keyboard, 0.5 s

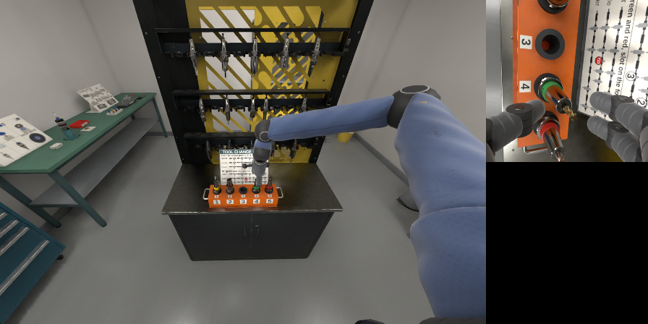R 77 638 672, -1 93 37, -4 -37 93, 50, tips 0 -37 177, 15 35 178, -15 36 178. Base. Camera 845, 0 62 78, 100 0 0

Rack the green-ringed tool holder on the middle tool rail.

> f53 x1
